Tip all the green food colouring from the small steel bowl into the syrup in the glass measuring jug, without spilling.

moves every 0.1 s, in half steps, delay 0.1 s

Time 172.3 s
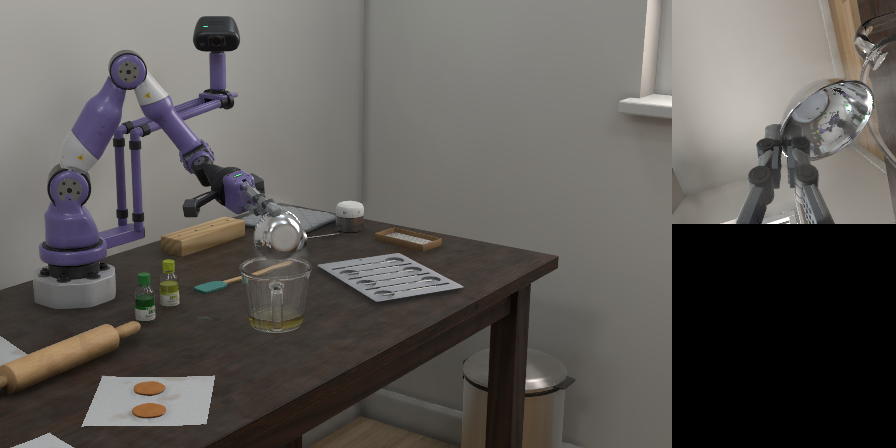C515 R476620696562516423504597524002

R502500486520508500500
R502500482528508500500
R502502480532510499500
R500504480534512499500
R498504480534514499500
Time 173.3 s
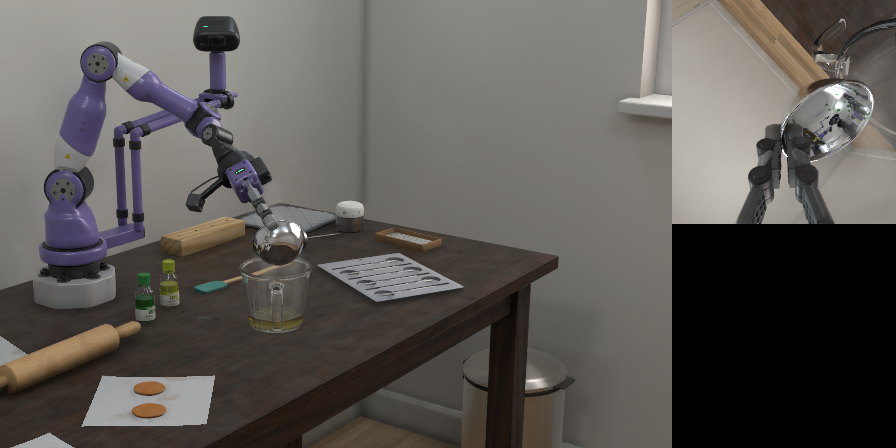C515 R475622686546558433520567571002

R492508484532516495500
R492508484530516494500
R492508486530518494500
R490508486530520494500
R484506486530520494500
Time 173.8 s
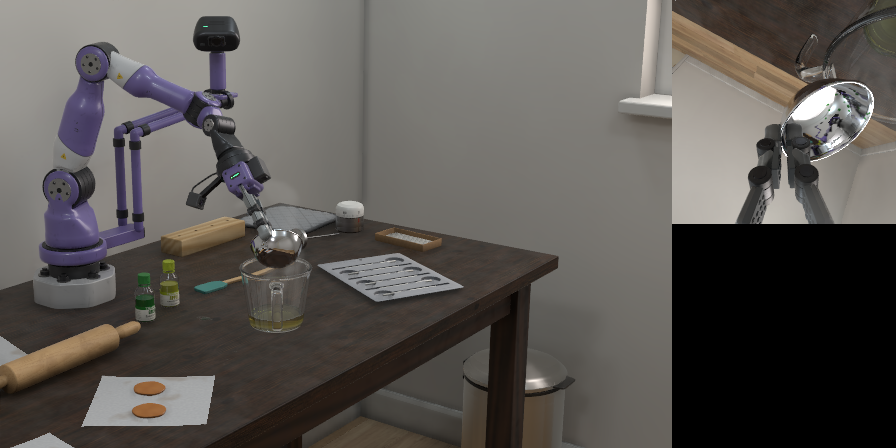C515 R473625682539574446536542583002

R474506486530518494500
R464506483530518494500
R456508481530520494500
R452508479528520496500
R450512479528520496500
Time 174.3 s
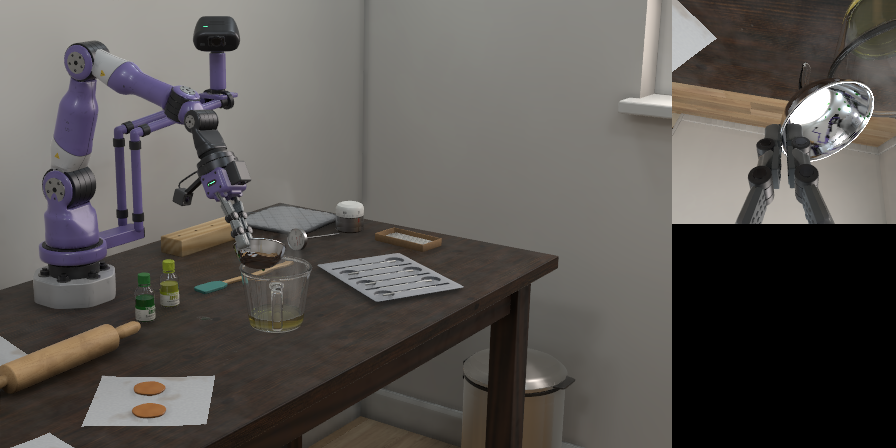C515 R463627677535586462554515583002

R448518479528522494500
R450524481528522494500
R456532481530520494500
R462542483530518496500
R468552489530514496500
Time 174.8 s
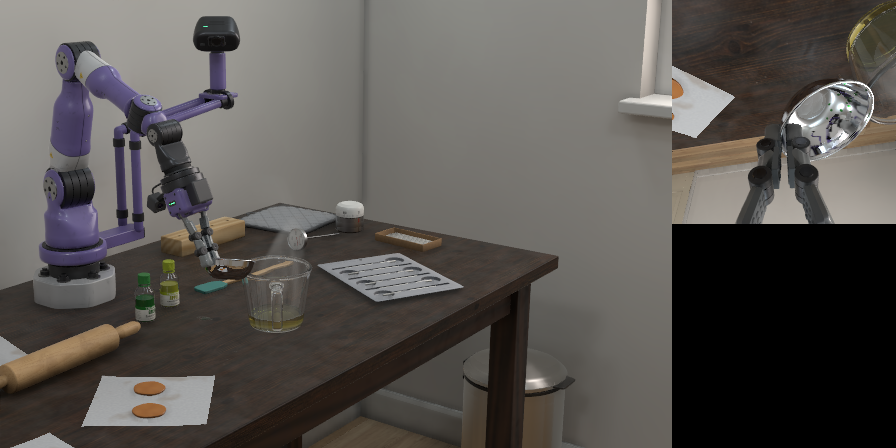C515 R450635672534592481569489571002

R478562496532508497500
R488570500532502499500
R496574502522500498500
R500572504510500498500
R500558506
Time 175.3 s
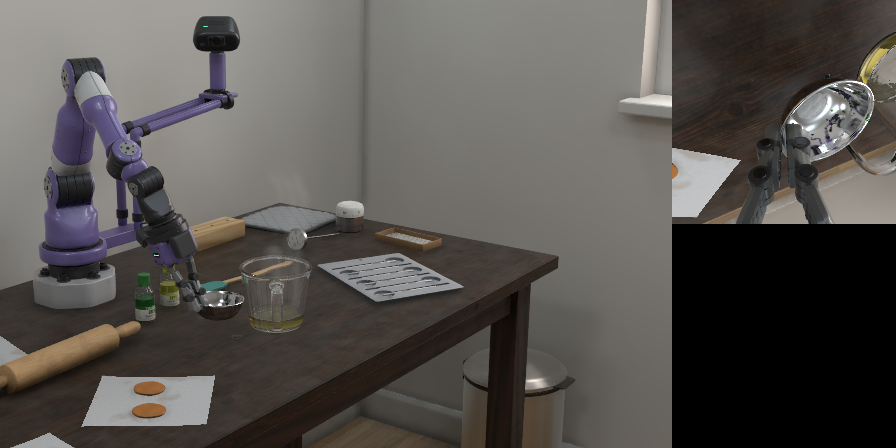C515 R447654672536593502571471564002

R500542502
R502528502
R502518502
hold
R500504500
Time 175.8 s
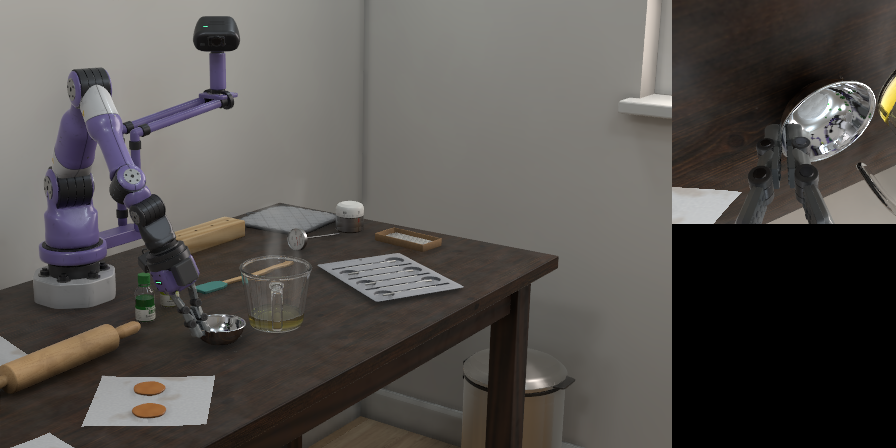C515 R447661672536593502571471564002

R500502500
hold
R500500500500500502527
hold
hold
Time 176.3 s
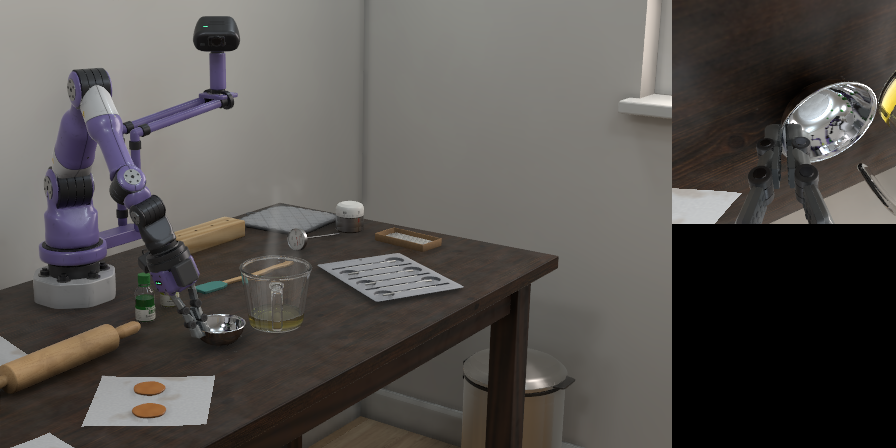C515 R447662672535593502571472564002

hold
hold
hold
R500498500
R494486500
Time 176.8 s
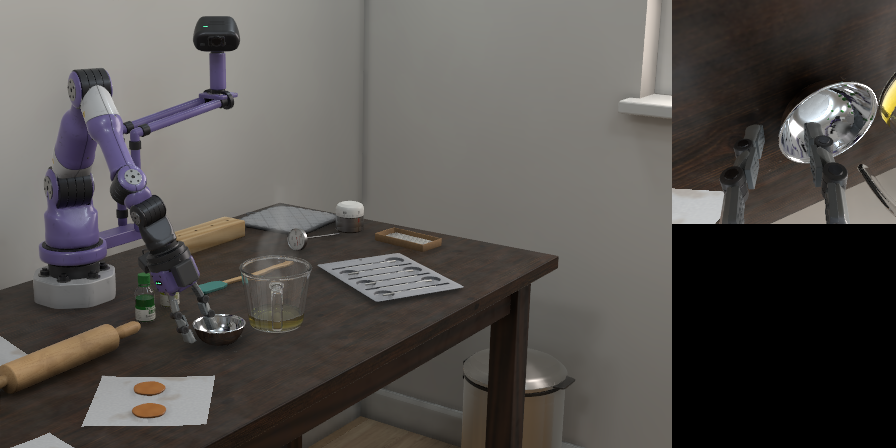C515 R447662672535594502571472564033

R488470500500500500540
R480448502500500500540
R474430504500500500540
R472424506500500500540
R472426508500500500540
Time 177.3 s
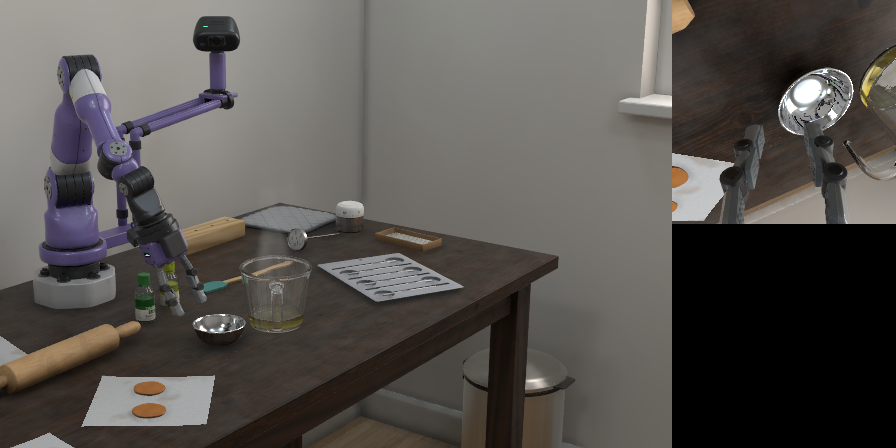C515 R441646673536593502571472564039

R478444508502498500540
R486464504502500500523
R494482502
R498494500
hold
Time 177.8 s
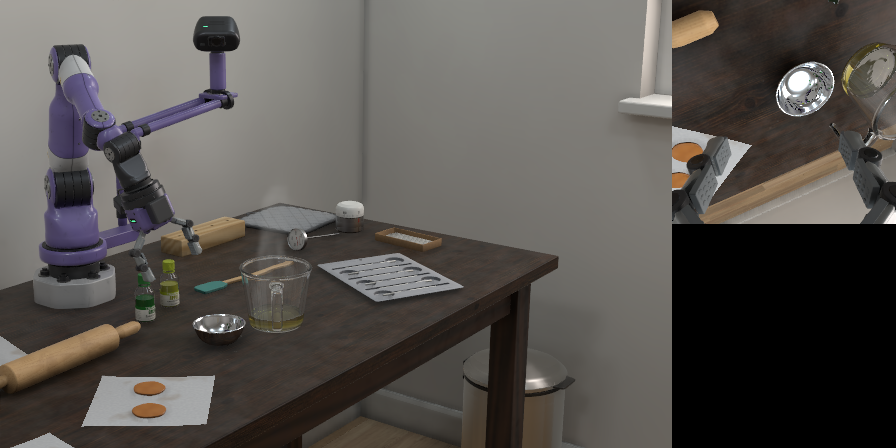C515 R438637674536593502571471564082

hold
hold
hold
hold
hold
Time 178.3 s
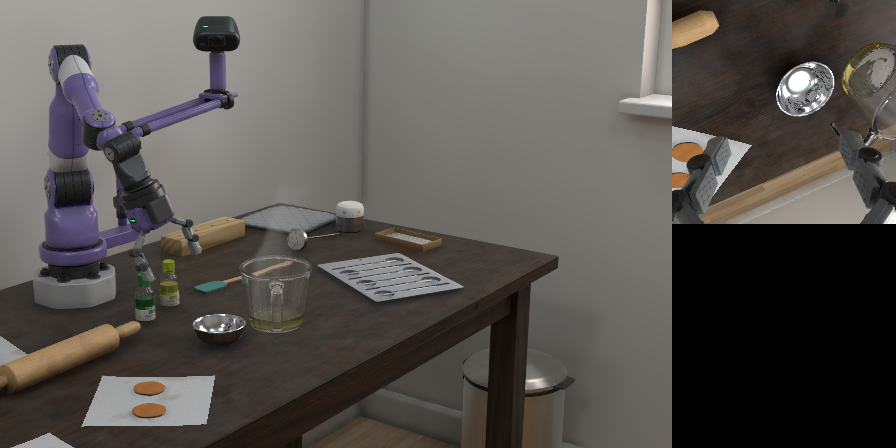C515 R438637674536593502571471564082

hold
hold
hold
hold
hold
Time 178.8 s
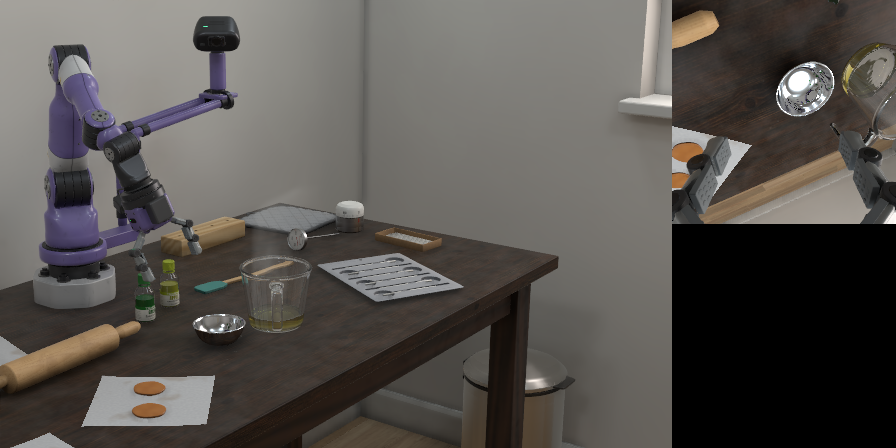C515 R438637674536593502571471564082

hold
hold
hold
hold
hold
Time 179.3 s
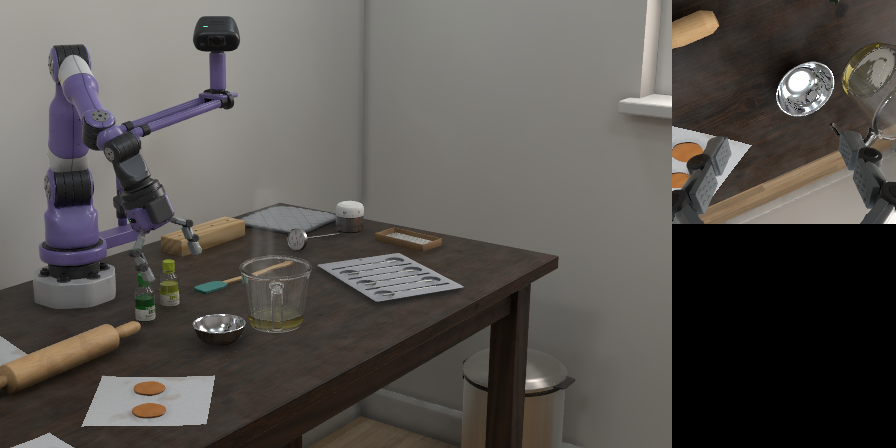C515 R438637674536593502571471564082

done
